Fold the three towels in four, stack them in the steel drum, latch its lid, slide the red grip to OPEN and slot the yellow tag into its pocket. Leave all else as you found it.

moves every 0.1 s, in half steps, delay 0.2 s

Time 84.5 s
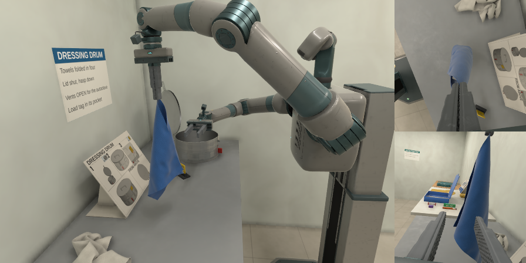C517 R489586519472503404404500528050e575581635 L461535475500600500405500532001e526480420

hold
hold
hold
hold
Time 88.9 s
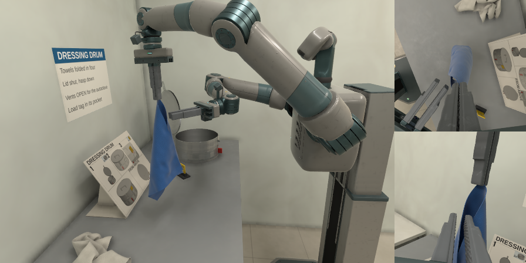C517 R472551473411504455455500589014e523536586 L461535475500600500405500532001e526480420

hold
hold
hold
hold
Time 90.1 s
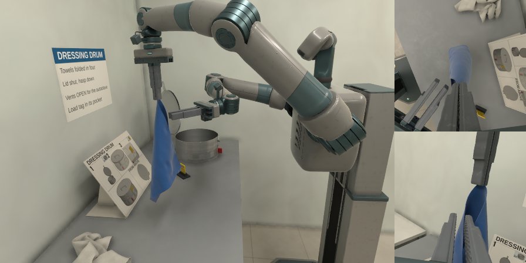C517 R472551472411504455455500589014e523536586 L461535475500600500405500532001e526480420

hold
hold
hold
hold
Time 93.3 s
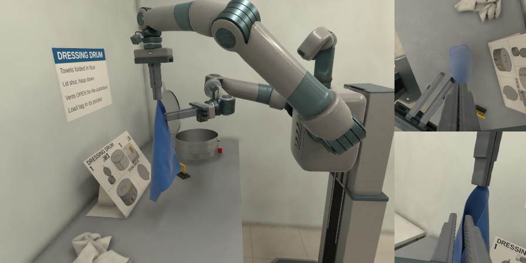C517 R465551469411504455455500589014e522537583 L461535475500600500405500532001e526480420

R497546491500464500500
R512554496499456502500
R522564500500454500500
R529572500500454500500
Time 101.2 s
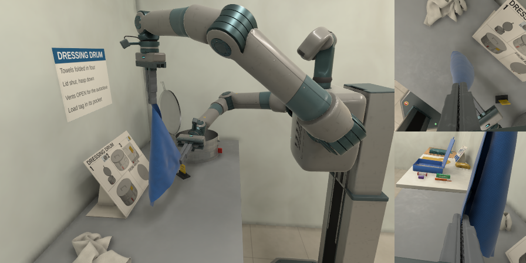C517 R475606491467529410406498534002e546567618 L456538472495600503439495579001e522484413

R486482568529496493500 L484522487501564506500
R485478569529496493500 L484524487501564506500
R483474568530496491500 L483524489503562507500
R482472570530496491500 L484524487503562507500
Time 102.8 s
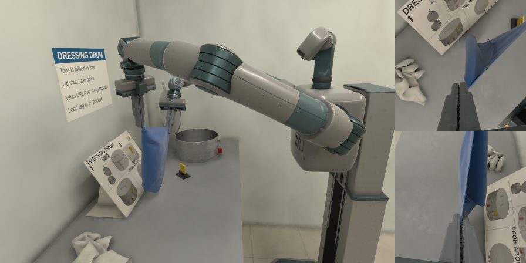C517 R460585532486583446402497521002e545511604 L444559466495598518577492564001e510506397

R470466516529496493500 L484540487501562506500
R471470512529494493500 L484542487501564506500
R471474507529494493500 L484542487500564507500
R472476503528496494500 L483542486502564508500
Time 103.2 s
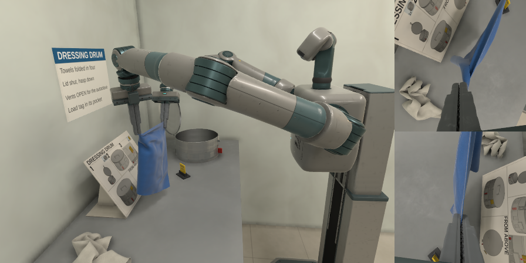C517 R454579534491591460402498518002e539508594 L441565464499598520595495532001e507513396

R471478500528496494500e452506420 L484542487500564507500
R473480501526496493500e453516423 L486540486500560507500
R483488501518496495500e462516441 L492528490499542504500
R492494502511498498500e477510463 L496516495
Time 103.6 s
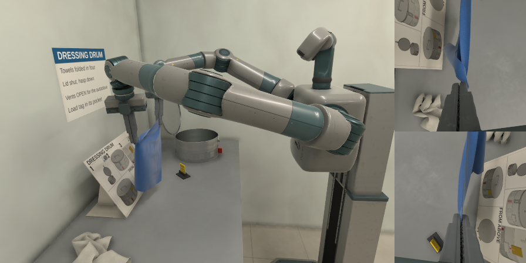C517 R449575535496597475401499515002e533507581 L438573462502598521600499495001e504520397

hold
hold
hold
hold
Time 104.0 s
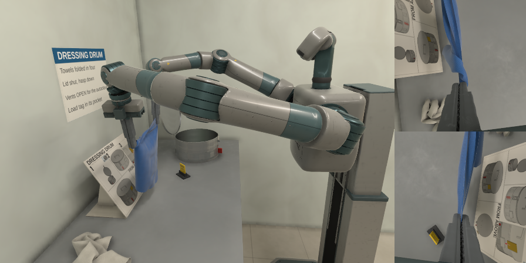C517 R447575534497598480401500514002e531507577 L437575462503598521599500486001e503522397

hold
hold
R504498501
hold
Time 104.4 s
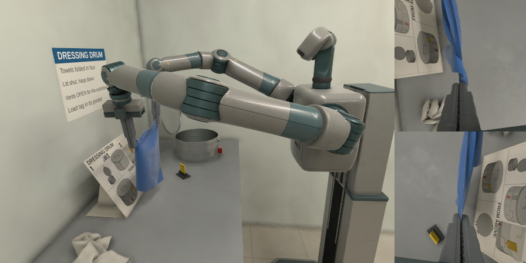C517 R447575535497598480401500514002e531507577 L437575462503598521599500486001e503522397

hold
hold
hold
hold
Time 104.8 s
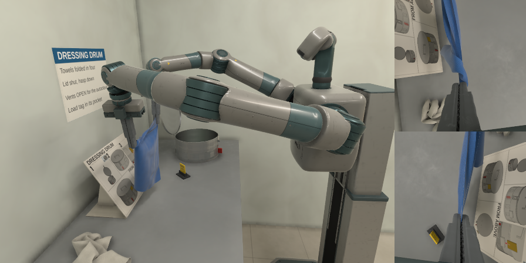C517 R447575534497598480401500514002e531507577 L437575462503598521599500486001e503522397

hold
hold
hold
hold
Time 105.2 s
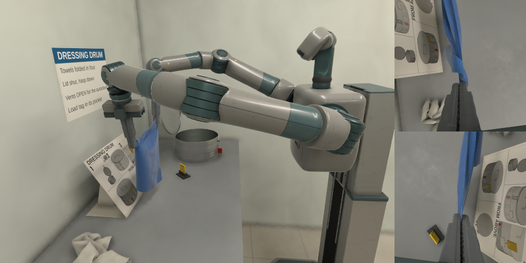C517 R447575534497598480401500514002e531507577 L437575462503598521599500486001e503522397

hold
hold
hold
hold
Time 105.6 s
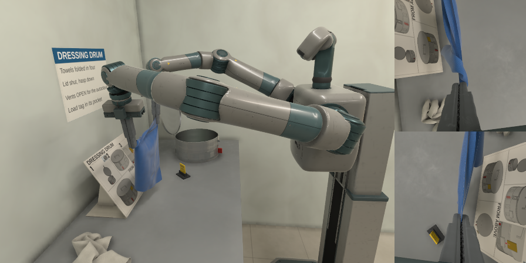C517 R447575534497598480401500514002e531507577 L437575462503598521599500486001e503522397

hold
hold
hold
hold
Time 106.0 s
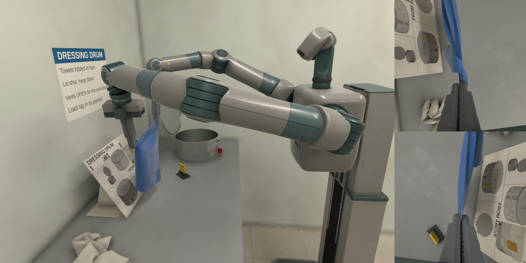C517 R447575534497598480401500514002e531507577 L437575462503598521599500486001e503522397

hold
hold
R519472489503500499500 L521526497518500498500
R534442477508500498500 L538556497539500495500
R548418465511500498500 L555584503556500492500
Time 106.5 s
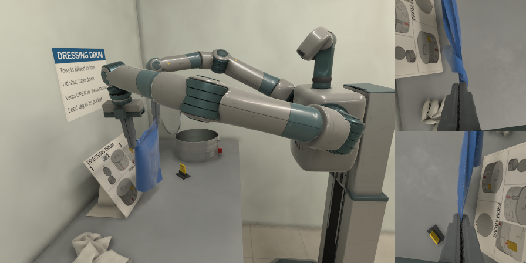C517 R447575534497598480401500514002e531506577 L437575462503598521599500486001e503522396

R552412458513500499500 L561590517562500491500
R551416460513500499500 L564590541562498491500
R548420467511500498500e519452457 L563586564557498490500e519616428
R545424472509500497500e518456455 L563574586556498492500e515612452
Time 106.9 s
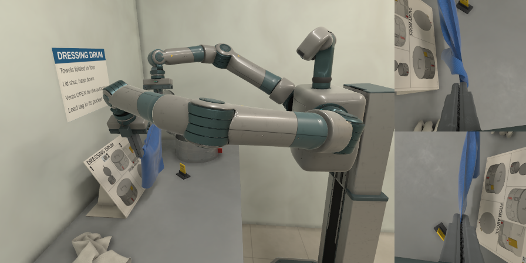C517 R454562529497599486401500515002e535496573 L445588463507587549599501485001e507540375

R545424472509500497500 L564560598554500491500e513612470
R546422471511500498500 L568542608554500491500e506608487
R547420469511500498500 L571524613557500490540
R550420468511498498500 L570502614557500490540
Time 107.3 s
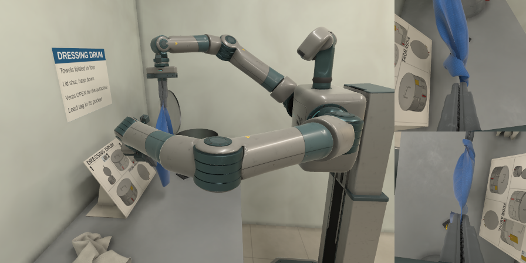C517 R461551524499600491401500515002e539490568 L453600475510570571599501485001e509553368

R547422469511498498500 L566482602557500490540
R534444477 L543472541549500492540
L517472468541498493540
R508490498 L494472412532498495519
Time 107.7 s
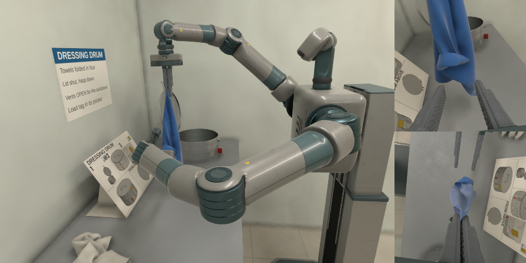C517 R468538518500600498401500515002e543483561 L464602493513543589599500485052e510571368

L488472391529500496500
L486474387527500496500e548538453
L487474386527500496500e545532458
L488472388527500496500e541526465
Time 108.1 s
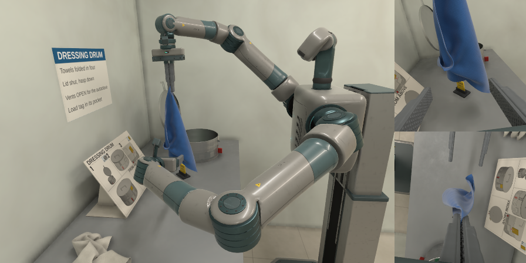C517 R470535517500600500401500514002e544481559 L465597481514522597599500486100e520584358

L489474394527502496500e536524471
L491480424
L496490459510502499500
L501494488504500501500
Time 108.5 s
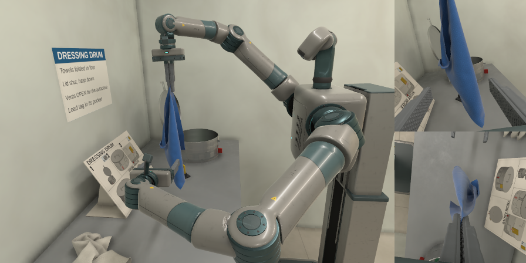C517 R470535517500600500401500514002e544481559 L463593463514507599599500486100e527587352

hold
hold
hold
hold
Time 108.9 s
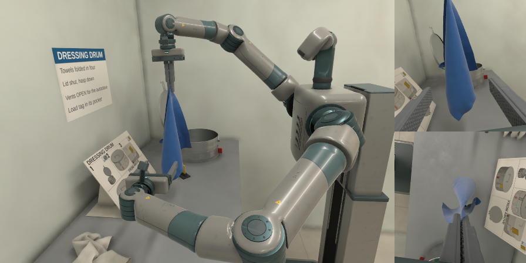C517 R470535517500600500401500514002e544481559 L462592459514503599599500486100e527587351

L502498504
R504498505 L503498507
L502496508
R506498506
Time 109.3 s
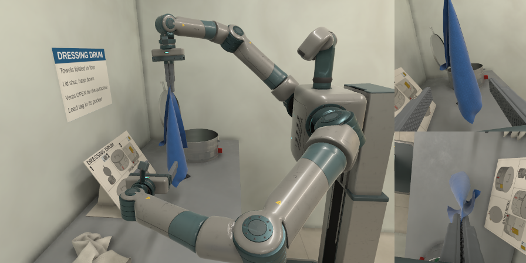C517 R470535517500600500401500514002e544481559 L462592459514503599599500486100e527588351

hold
hold
hold
hold
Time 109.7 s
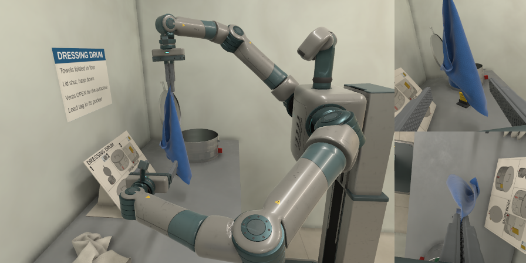C517 R470535517500600500401500514002e544481559 L462592460514503599599500486100e527587352

hold
hold
hold
hold
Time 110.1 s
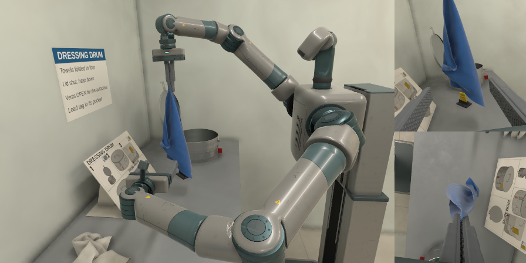C517 R470535517500600500401500514002e544481559 L462592460514503599599500486100e527587352

hold
hold
hold
hold
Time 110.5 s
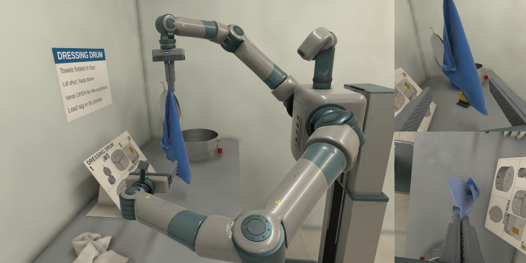C517 R470535517500600500401500514002e544481559 L462592460514503599599500486100e527587352

hold
hold
hold
hold
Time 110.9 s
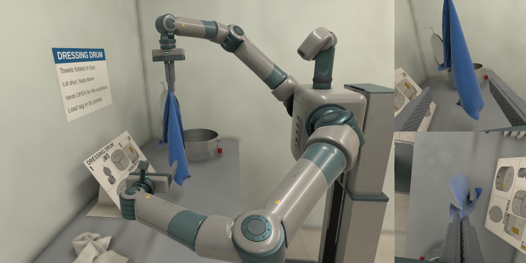C517 R470535517500600500401500514002e544481559 L462592460514503599599500486100e527587352

hold
hold
hold
hold
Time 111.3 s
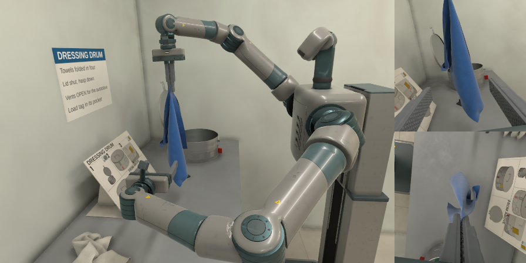C517 R470535517500600500401500514002e544481559 L462592460514503599599500486100e527587352

hold
hold
hold
hold
